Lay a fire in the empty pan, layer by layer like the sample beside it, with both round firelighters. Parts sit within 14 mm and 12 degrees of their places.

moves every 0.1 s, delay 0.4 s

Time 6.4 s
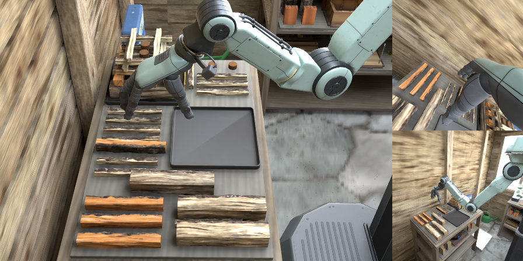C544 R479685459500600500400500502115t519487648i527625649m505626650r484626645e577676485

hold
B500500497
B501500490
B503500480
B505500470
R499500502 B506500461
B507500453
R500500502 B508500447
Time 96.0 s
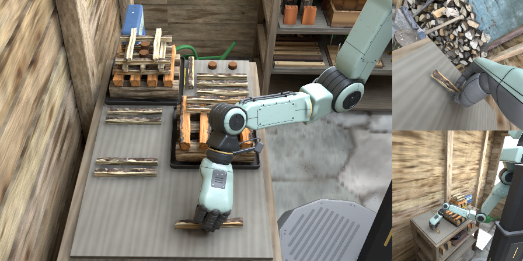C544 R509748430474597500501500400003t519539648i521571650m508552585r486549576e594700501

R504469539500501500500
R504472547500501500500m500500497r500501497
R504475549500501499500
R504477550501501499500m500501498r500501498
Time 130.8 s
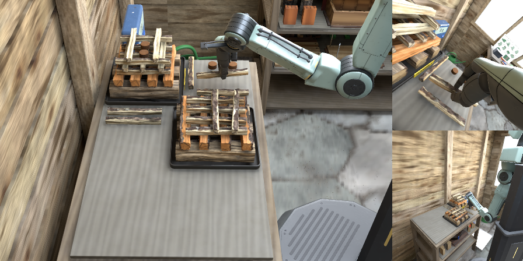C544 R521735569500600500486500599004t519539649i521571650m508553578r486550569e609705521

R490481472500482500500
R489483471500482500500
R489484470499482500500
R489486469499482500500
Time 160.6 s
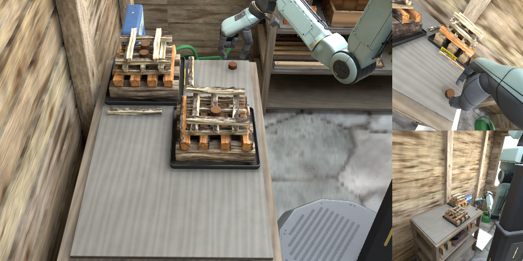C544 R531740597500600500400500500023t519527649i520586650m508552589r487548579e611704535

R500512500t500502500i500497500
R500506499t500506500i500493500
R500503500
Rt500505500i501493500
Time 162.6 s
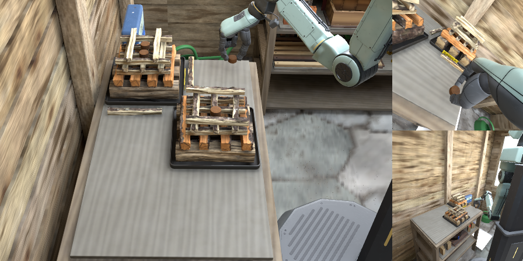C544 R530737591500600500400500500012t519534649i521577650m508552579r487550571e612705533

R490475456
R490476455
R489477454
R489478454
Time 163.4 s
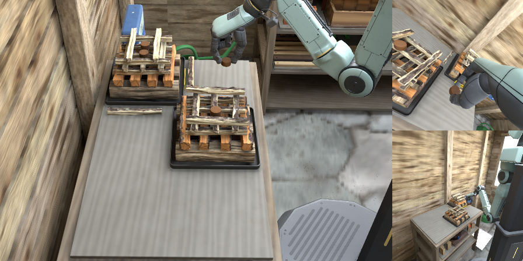C544 R522713552500600501400500500012t520534649i521577650m508554575r487551567e614706524

R489499451
R489509455
R493519469
R497524485
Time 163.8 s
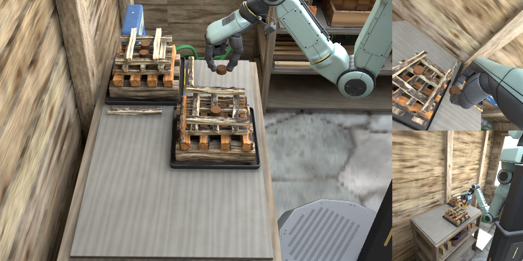C544 R517706531500600501400500500012t520534649i521577650m508554575r487551567e610705521

R499517495
hold
hold
hold
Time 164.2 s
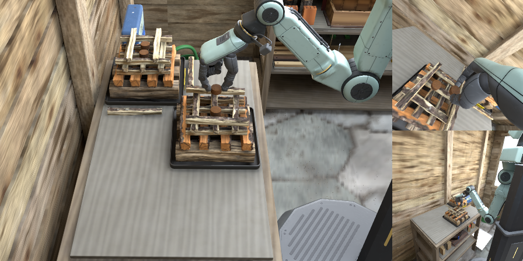C544 R514711514501600501400501500012t520534649i521577650m508554575r487551567e611706518

R500506501
R500511501
R500510501
R500507500t502510498i501491498
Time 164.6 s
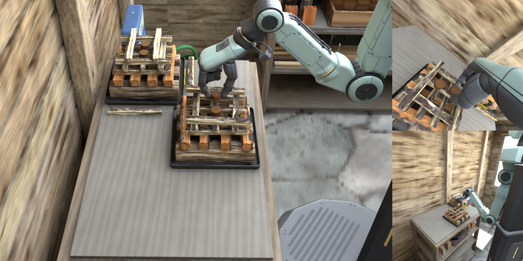C544 R514714513500600500400500500012t520534649i521577650m508554575r487551567e614706518

R500504500t500503499i500497499
Rt500499500i500501500
hold
Rt500499500
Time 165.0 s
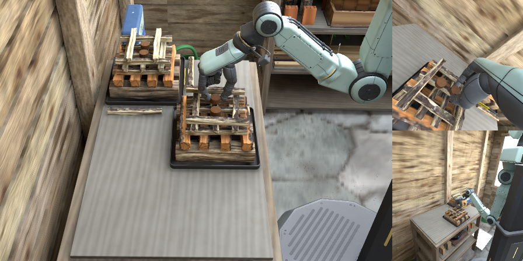C544 R514717514500600500400500500012t520534649i521577650m508554575r487551567e616706518

Rt500499500i500501500
Rt500497500i500503500
Rt500495500i499507500m500499504r500499504
Rt500496500i499505500m500498508r500498506
Rt500499500i499502500m500499510r500499506
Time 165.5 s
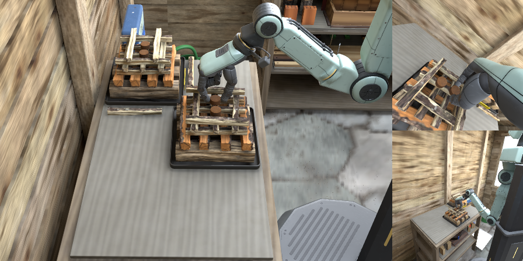C544 R514718514500600500400500500015t520532649i521579651m508554575r487551567e617706518

R500499500m500499508r500499507
R500488501m500500506r500499506
R499476504t500503500i500496500m499500504r500499506
R496476518t500502499i500497499
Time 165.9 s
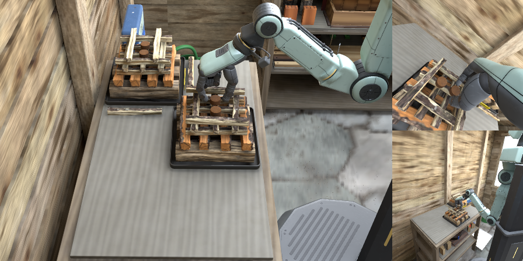C544 R514718514500600500400500500022t520527649i520585651m508552581r487550571e617706518

R494484534t500506499i501493499m500501500r500500501
R492495545t499501500i500497500m500501501
R491505548t500499500i500499500
R491512548t500503499i500496499m499500500
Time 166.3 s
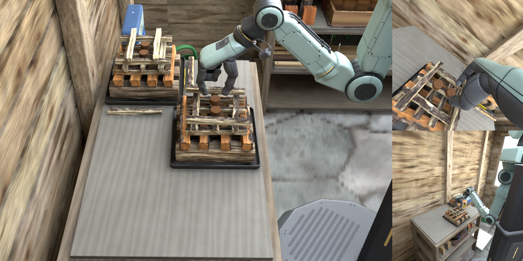C544 R513712515500600500400500500019t520529649i520582651m508552588r487548579e613706518

R491516546t500501500i500499500m500500501
R492518546i500499500
R492519545t500503500i500496499m500500499r500500499
R492521545t500501500i500501500m500501500r500500501
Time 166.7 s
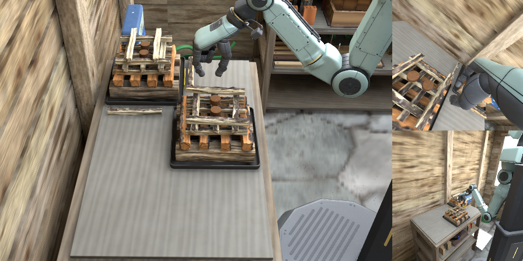C544 R509711535500600499400500500015t520531648i520579650m508553589r487549579e606705522

R492523544m500500501r500500501
R491523543m500500501
R492524542
R492526541
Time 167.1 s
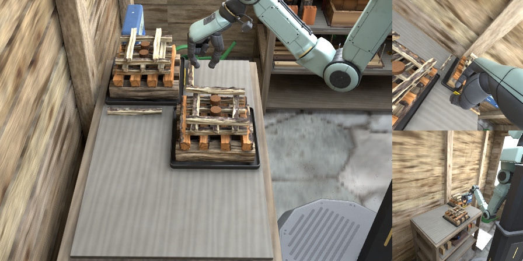C544 R505719555501600499400500499011t520534648i521575649m508553589r487549579e603704527

R492527539
R494525530
R496521520
R498513510
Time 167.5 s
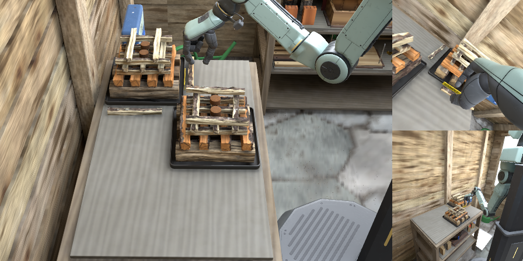C544 R501729574501600499400501500012t520534648i521578650m508553590r487549580e599702534

hold
hold
hold
R500506500
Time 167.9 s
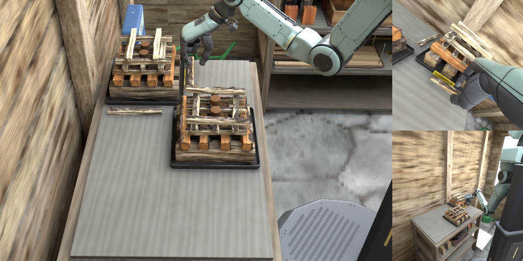C544 R499740586501600499400501500012t520534648i521578650m508553590r487549580e596700540

R499512501
R499512501
R500508500
R502505500
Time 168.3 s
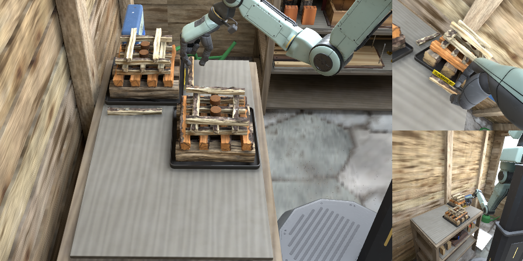C544 R499740586500600500400500500012t520534648i521578650m508553590r487549580e596700540

R504502500
R508501500
R511501499
R512501499
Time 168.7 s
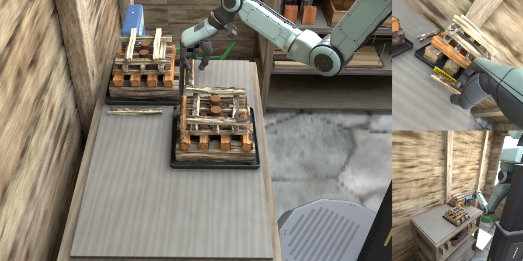C544 R499745586500600500400500500012t520534648i521578650m508553590r487549580e596700540

R512500500
R507498500
R501496500500500500500i499500500
R495497500
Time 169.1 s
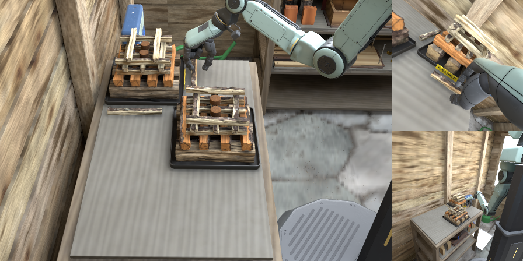C544 R502745586500600500400500500013t520534648i521579650m508553590r487549580e598701538

R491499500
R493500500
hold
hold
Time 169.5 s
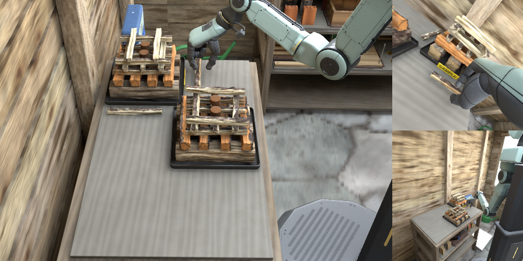C544 R504744586500600500400500500013t520534648i520579650m508553590r487549580e600702537

hold
R500502500500501502500
R499505500500502504500
R500509500500502503500
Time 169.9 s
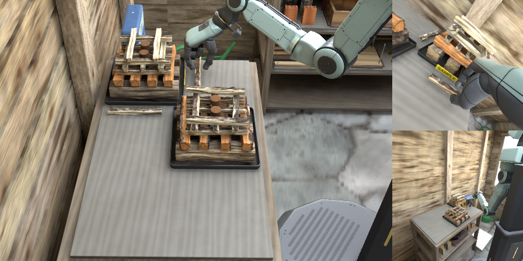C544 R502744586500600500400500500013t520534648i520579650m508553590r487549580e599701538

R500511500i500498500
R500508500t500504500i501495500
R500503500i501495500
R500501500i501495500
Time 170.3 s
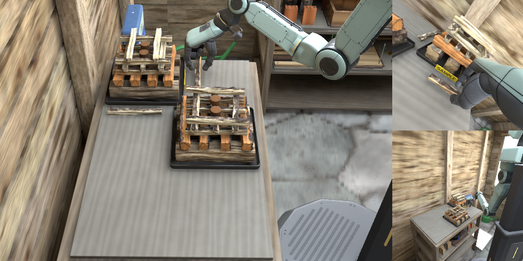C544 R502745586496600500400496502013t520534648i520579650m508553590r487549580e600702537

Rt499503500i500495500
Rt499503500i500495500
Rt500499500i500499499
Rt501504499i501495498m500500498r500500499
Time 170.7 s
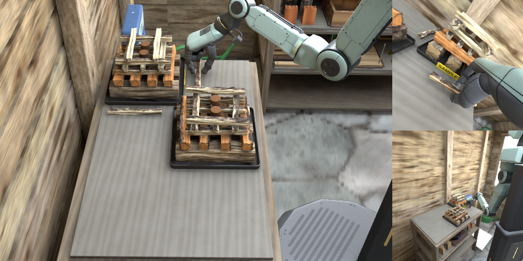C544 R502748586496600500400496502007t520537648i521575650m508553590r487549580e601702537

Rt501508498i501491497m500499496r500500496
Rt501511497i501490497
R500500500m500500496r500500496
R500498500t501512497i501490497m500500496r500500497
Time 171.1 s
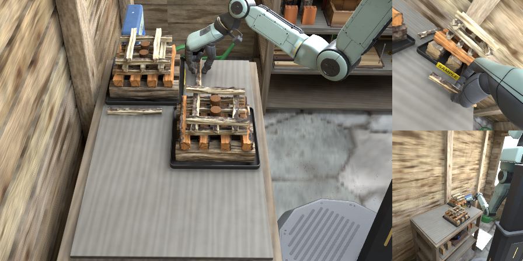C544 R502748586496600500400496502006t519537649i521572650m508553590r487549580e601702537

R500485500t501511497m500500496r500500497
R500470499m500500496r500500497
R502458493i502490497m500500496r500501497
R504453487
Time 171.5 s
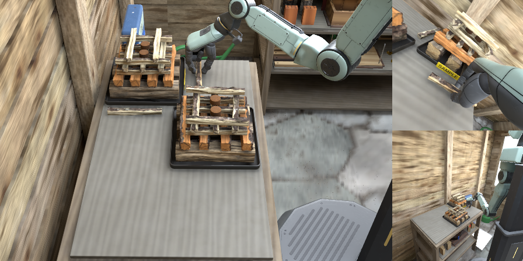C544 R502748586496600500400496502004t519538648i521571650m508552585r487549575e601702537

R506454478m500500496r500501497
R507458471
R509463464m500501497r500501497
R511467459
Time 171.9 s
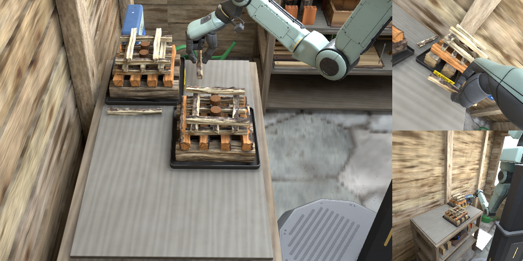C544 R502734584496600500400496502004t519539648i522571650m508552580r487549572e600702537

R512474455499499500500
R512478453
R513482451
R513485450
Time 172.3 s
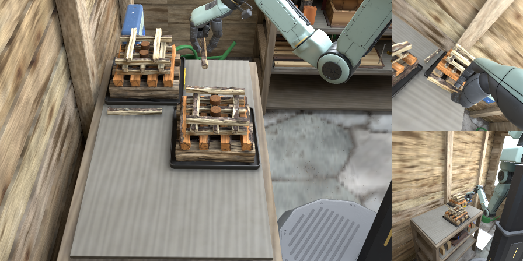C544 R506716571495600501400495502004t519539648i522571650m508553576r487550568e601702534

R513489449
R513492448
R513495448
R514498448
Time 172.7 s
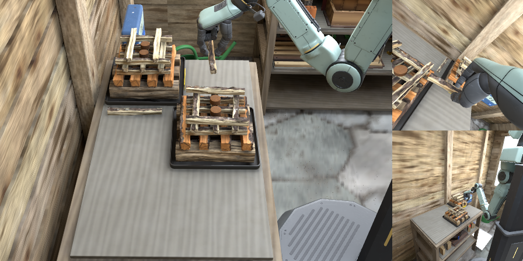C544 R512707551495600501400495502004t519539648i522571650m508553576r487551568e605704527

R514503449499499499500
R512508452t503511497i501490497m500501500r500501499
R509514463
R507516475
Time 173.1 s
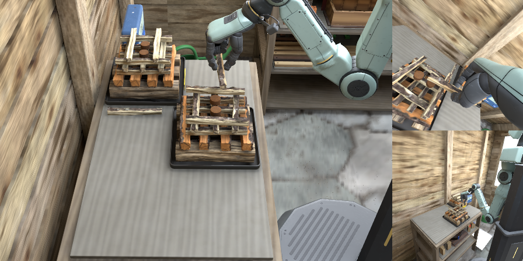C544 R518703528495600501400495502004t519539648i522571650m508553576r487551568e612706521

R504511488
R501504497
hold
hold
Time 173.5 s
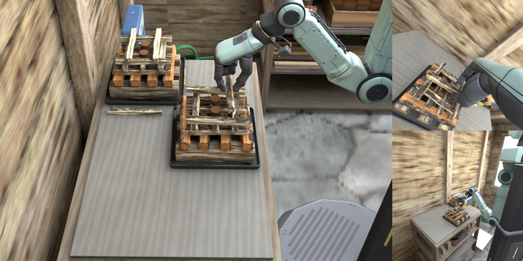C544 R523708510496600501400496501004t520539648i522571650m508554576r487552567e621706518

R500505500500498500500
R500511500500497500500
R500510501
R500506500t501508498i501492498
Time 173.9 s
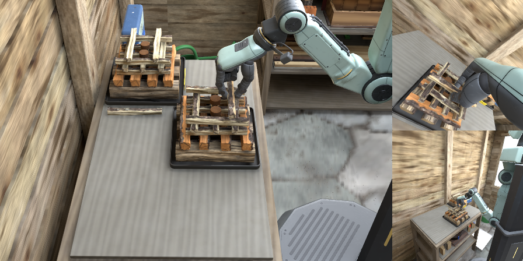C544 R524710508496600500400496501004t520539648i521571650m508554576r487552567e624706518

R500503500t500503499i500497499
R500502500t500499500i500501500
hold
Rt500499500i500501500
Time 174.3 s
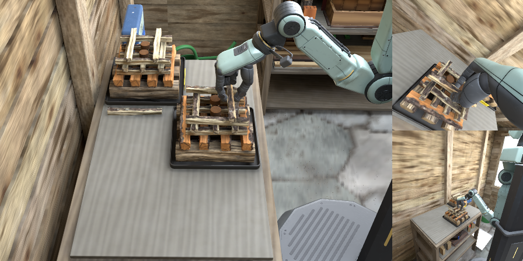C544 R524713508496600500400496498004t520539648i521571650m508554576r487552567e626706518

Rt500499500i500501500
Rt500497500i499503500
Rt500497500
Ri499503500m500500502r500499502
R499498500i500502500m500498505r500498506
R498487501500502500500m500498509r500499508
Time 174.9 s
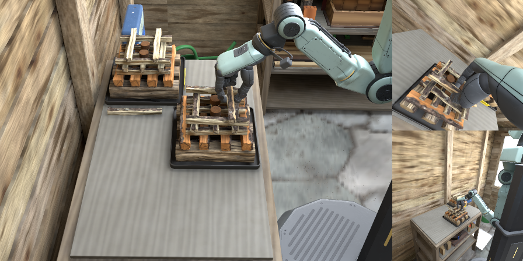C544 R524714508496600500400496498008t520537648i521573650m508554576r487552567e627706518

R494476502500505500500i500502500m500499505r500499507
R483478506499511501500r500499506
R472486511498516501500m500500503r500499505
R467493513498518500500t500499501m500500503
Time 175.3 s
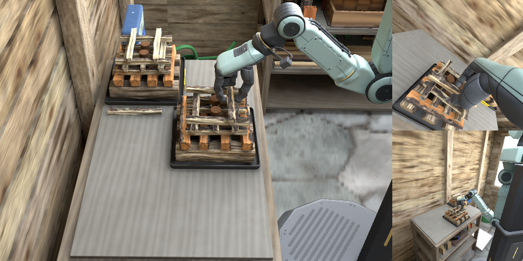C544 R523713508496600500400496499011t520534648i521577650m508553579r487550571e626706518

R465498514498519500500
R465502513499519501500m500500503
R466504513499519502500
R466505513499518502500m500500503
